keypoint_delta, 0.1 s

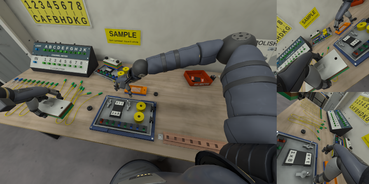R -86 427 385, -1 100 0, -83 0 55, 85, tips 15 -3 124, 24 97 125, 6 97 125, -10 40 66, -21 39 59. L -374 357 235, 0 100 0, -26 0 -97, 65, tips 16 -6 125, 23 -86 125, 6 -86 126, -10 -43 56, -22 -42 51. Base. Head -15 48. Camera 1331, 0 74 67, 100 0 0

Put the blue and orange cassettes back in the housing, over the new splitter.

R523501535486500490514501510t500500500i500500500m500500500r500500500l500500500 L500500500505499515497499486t500482499i500508500m500509499r500501500l500500500 B500500500
